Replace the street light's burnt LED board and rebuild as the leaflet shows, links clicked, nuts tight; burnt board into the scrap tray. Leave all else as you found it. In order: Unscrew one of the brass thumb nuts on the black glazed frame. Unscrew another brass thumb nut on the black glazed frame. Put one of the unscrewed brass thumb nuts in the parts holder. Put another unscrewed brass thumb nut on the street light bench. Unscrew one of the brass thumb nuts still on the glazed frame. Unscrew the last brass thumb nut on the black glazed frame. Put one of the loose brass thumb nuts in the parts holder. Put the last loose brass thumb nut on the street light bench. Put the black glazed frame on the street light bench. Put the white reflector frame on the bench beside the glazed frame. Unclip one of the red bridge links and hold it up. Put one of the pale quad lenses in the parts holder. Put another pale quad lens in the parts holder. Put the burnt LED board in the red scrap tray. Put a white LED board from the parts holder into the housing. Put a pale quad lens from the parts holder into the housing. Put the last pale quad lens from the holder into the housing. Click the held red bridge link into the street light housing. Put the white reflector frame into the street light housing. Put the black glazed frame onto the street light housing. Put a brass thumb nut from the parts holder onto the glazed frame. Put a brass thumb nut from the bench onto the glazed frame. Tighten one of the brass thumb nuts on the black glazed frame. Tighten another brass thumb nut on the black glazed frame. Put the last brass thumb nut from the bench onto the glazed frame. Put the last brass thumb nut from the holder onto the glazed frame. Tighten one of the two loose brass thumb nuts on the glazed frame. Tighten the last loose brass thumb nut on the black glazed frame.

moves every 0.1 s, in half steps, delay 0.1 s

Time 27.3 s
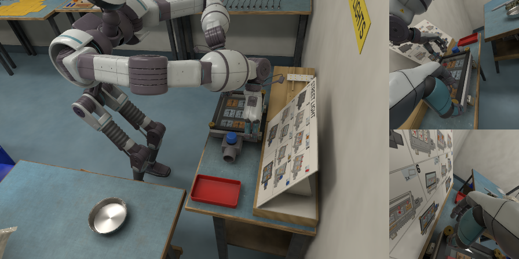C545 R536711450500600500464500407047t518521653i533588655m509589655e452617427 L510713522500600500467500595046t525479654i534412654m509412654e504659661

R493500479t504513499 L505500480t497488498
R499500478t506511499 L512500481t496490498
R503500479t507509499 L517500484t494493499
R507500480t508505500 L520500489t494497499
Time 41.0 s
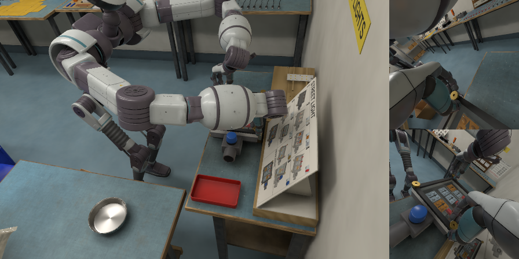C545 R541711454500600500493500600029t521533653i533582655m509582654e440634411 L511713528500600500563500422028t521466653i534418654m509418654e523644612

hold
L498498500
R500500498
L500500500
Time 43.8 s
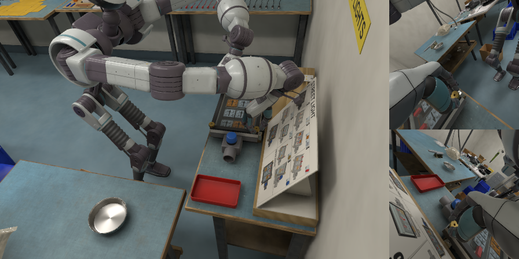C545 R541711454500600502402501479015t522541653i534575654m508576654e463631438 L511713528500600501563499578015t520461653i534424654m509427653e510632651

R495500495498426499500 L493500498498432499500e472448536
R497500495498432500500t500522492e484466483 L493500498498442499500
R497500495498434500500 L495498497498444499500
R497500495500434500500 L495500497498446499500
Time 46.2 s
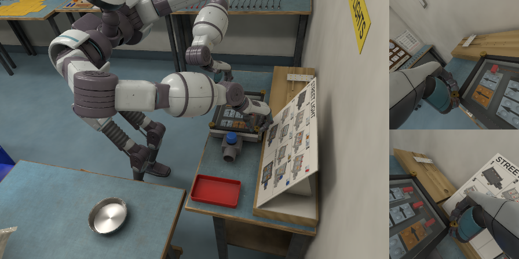C545 R540710453500600500599500516015t521542653i534576654m508577654e420611401 L510712527500600500428500430014t522458652i534422655m508426654e520618609

L501498496
hold
R501496496 L501496498e498490499
R501482496 L501482498e493468496
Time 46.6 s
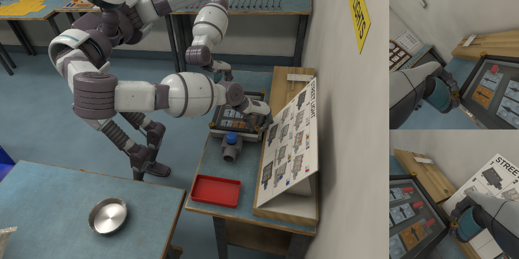C545 R540710453500600500599500516014t521542652i534576654m508577654e420612401 L510712527500600500428500430014t522459653i534422655m508426654e520617609

R501468496 L501468496e487446497
R501458498 L501460496500502500500t502480493i497514495e488454501
R489466499500502502500t501520493i498489496m500488495e484494494 L502464501500510500500t501484495i498512496m501506498e490470517
R474458494500506500500e463506476 L524460506500532500500t500487496i498510496m501504499e486476545
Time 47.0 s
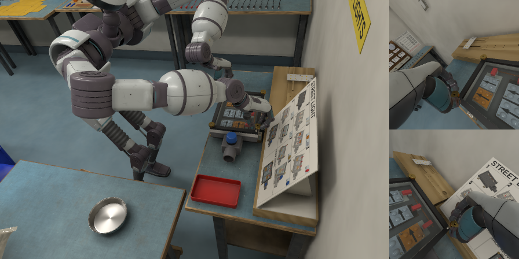C545 R540705453500600500599500516015t519542652i534576654m508578654e418610401 L510707527500600500428500431014t523459653i534422655m508427654e518610608

R445470485500512500500e440512465 L548470513500556500500e486496584
R413480474500516500500 L579480518498576500500t501484495i498511496m500505498e478510625
R391492469500516500500e397524449 L601492524498588500500t501482494i498512496m500507497e467520648
R385498469500516500500t503520494e388540447 L613496530498592499500t501480493i497513496m500508497e457528649
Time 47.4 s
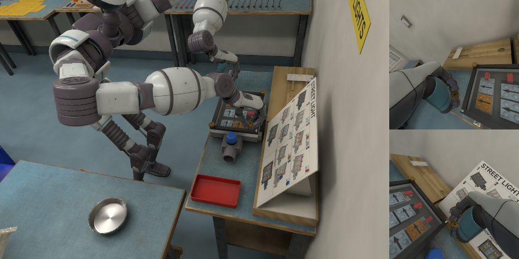C545 R529698450501600500600499508014t519542652i534576654m508578654e406610395 L520701528499600500408499461015t522459653i534422654m509426654e515608624

R387502466500516502500 L613498530498590499500t501479493i497514496e453536642
R395502468500514502500 L607498525498584499500e455534618
R404502470500514502500 L601500524496576499500e461532592
R418510475501512504500e417544480 L590500521496568499500e472526563
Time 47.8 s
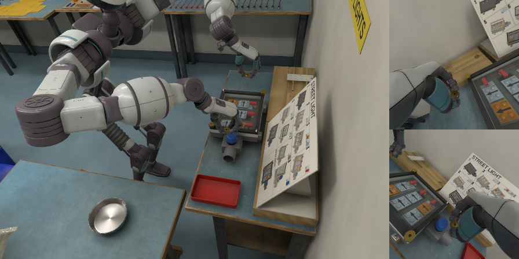C545 R506698443502600499600498497015t520542653i534575654m508577654e383617386 L543700533498600502403498524014t522459653i534422655m509426654e507613650

R436526481501512504500e438550484 L577500520496560499500e480522544
R451540483500512502500 L572500517496554499500e486514528
R459544485500512502500 L570500516496552499500e494514516
R473550492500510502500 L566502517498550499500e501518506
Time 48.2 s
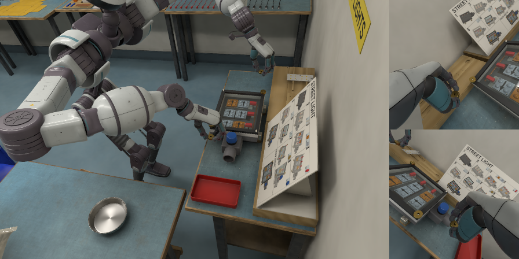C545 R491703439501600500599499487015t520541653i534575654m508577654e368626383 L559700537499600501423498564014t522459653i534422655m509426654e503617659

R487558499499508502500 L562502516498548499500e508526498
R498562500498508500500 L561504514498548500500e513546495
R500564500500510500500 L561508514498548500500e520568489
R500560500500508500500 L548524511498552500500
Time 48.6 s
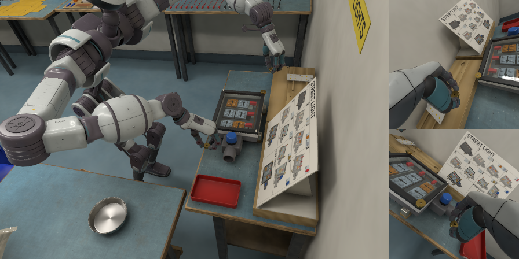C545 R488714438500600499598500481015t520541653i534575654m508577654e368630382 L573700540500600501450499587014t522459653i534422655m509426654e505623659

R500556500500508500500 L535540508498558500500
R500556500500508500500 L527552508500560500500
R500550498500506500500 L520562505500562498500e531554449
R500544498500504500500 L511576501500564498500t500480493e529552443
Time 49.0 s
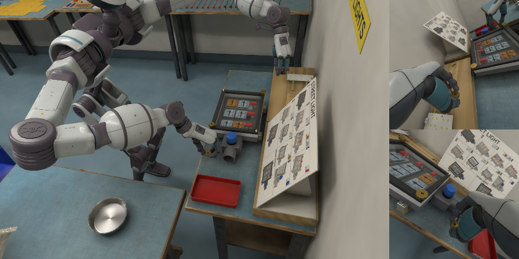C545 R488726438500600500597500474015t520541653i534575654m508577654e372635382 L581708542500600500488500599014t522459653i534422655m509426654e510637653

R500534500t503521493 L504572499500554500500
R498530500 L500554500500534500500
R500518500500500498500 L500534500502516500500
L498526500
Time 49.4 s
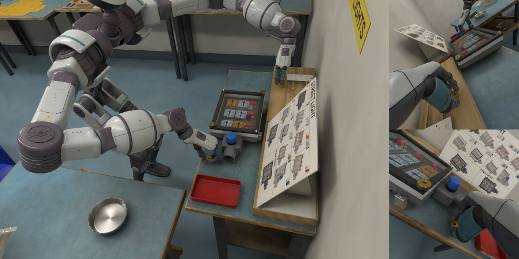C545 R488734437500600500596500473015t520541653i534575654m508577654e374638382 L583721542500600500523500597014t522459653i534422655m509426654e515646643

L498518500t499487496i498510497m500504498
hold
L500502500
Lm500505498
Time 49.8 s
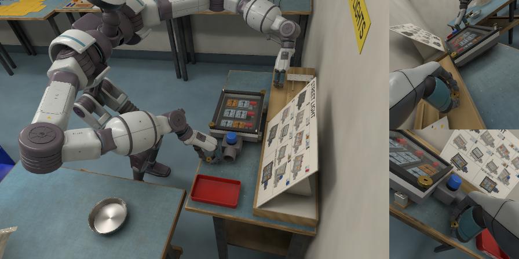C545 R488735438500600500596499473015t520541653i534575654m508577654e374639382 L582726543500600500527499596015t521459653i534422655m509426654e515648642

hold
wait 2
R503502503 L502502501
hold
hold
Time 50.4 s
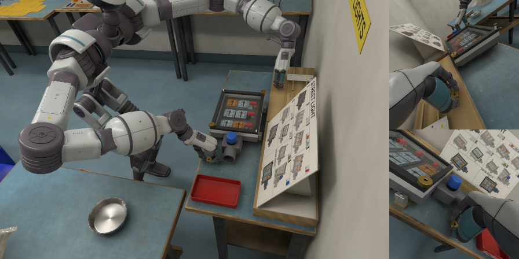C545 R488735438501600500596499472015t520541653i534575654m508577654e374639382 L582726543500600501527499596015t521459653i534422655m509426654e515648642

Rt504520493i498490497 Lt501487496
Rt502510498i499495499m500495498 Lt500494498i499505498m500502499
Rt500499500i500501500m500499500 Lt500501500i500499500m500499500
Rm500501500
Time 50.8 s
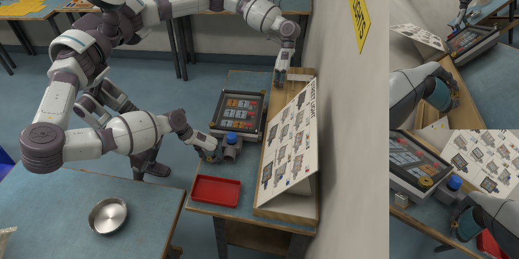C545 R488735438500600500596500473015t520542653i534576654m508577654e375639382 L583726543500600501527499596015t521459653i534422655m509426654e515648642

R500502500 Li500499500m500499500
Rt500499500i500500499m500501500 Lt500501500i500499500m500499500
Rt500498500i500501500m500501500 Li500498500m500499500
Rt500493500i500505500m500505500 Lt500506500i500494500m500494500
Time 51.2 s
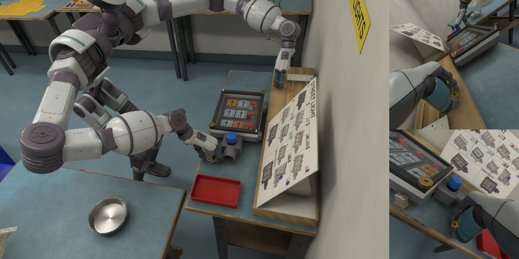C545 R488735438500600500596500473018t520540653i534578654m508579655e375639382 L583726543500600501527499596018t521461653i534421655m509424655e515648642

Rt500487500i499510500m501510499 Lt500511500i499490500m500488499
Rt501484500i499512500m501513499 Lt501514500i499487500m500487499
Rt501486500i500507500m501508500 Lt501513500i499489500m500493500
Rt501490500i500502500m501506500 Lt501506501i499492500
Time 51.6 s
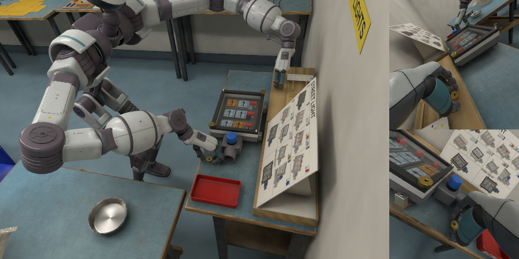C545 R488735438501600500596499472036t520530653i533587654m508586654e375639382 L583726543500600501527499596037t521470653i534412654m509413654e515648642

Rt501496500 L502502500t500499501
R502488501500500500500t500503501i500499501m501503501 L502490500t500496500i500499500
R502468501500502500500t500506501e500482500 L502470500500502500500i501499500e499484502
R502452501500526502500i500499500m501501501e515476502 L500446500500520500500i501504500e508476484
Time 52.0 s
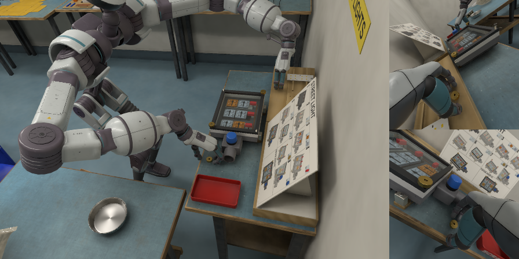C545 R488735438501600500596499472048t521522653i533589654m509591654e374639382 L583725543500600501527499596046t522475654i533405654m509411654e515648642

R502450500499560502500m500498500e547480507 L500428500500548500500e518476454
R502448500499588502500m500496500e580482515 L494420491500574500500i500505500e530474420
R504446499499604502500m499496500e605478523 L487420481500592502500i500505500e530474398
R502444501499612502500e619476532 L467440459502602501500t500493499i500503500m500504499e529476384
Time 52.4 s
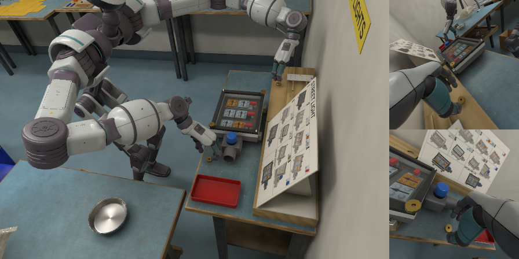C545 R488724438501600501579500438042t521527654i533588654m510591655e382635383 L582711543501600500555499584042t522473653i534408654m509411654e518643634

R502442501497612503500e621478538 L447466437502606501500t501484497i499506499m500508498e525480376
R500442502497612503500e616464543 L431486420504606501500t499500500i500501500m500501500e519488378
R501442504497612503500e609422557 L422496412504606501500t499506501m500497501e513492379
R504446507497612505500e602382571 L425502416504604499500t499510502e507488389
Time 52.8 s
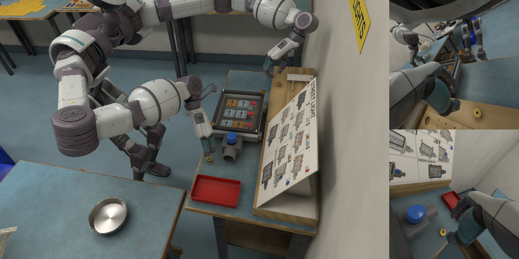C545 R488713438502600502510501401041t521527654i533588654m509588655e403630389 L573703531501600499597499524027t522462651i533414654m509417653e523639611

R505450513497612505500e587404567 L434508424504600499500e501462395
R506458523497614505500e567470547 L452522446502584501500i500499500e493450413
R508472533499614504500e555510530 L471534468502562501500e496472441
R510486541501612504500e545518524 L488540486502538501500e498500467
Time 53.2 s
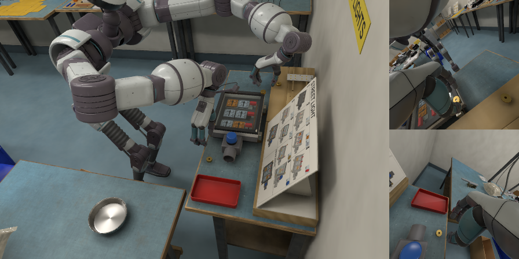C545 R489703441502600500435501424041t521527654i533588654m509588655e420614401 L559705516501600499590499456040t521472653i534412654m509412654e523633591

R515492552501612504500e533518517 L497536495e499508486
R514496558500612502500e518516508 L500530502
R513500559502612501500e501518496 L498526500
R512500555502612500500e482514484 L498520499
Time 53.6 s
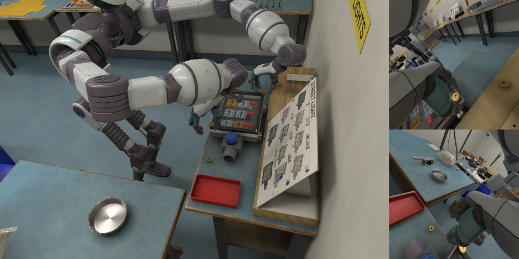C545 R491701449501600499401501485041t521527654i533588654m509588655e427617404 L558712515500600500581500441040t521473653i534412654m509412654e522634587

R511504551504612499500e467512475
R510508547504612499500e453514466
R510516541504612499500e437510460
R508522531504600499500e435512461
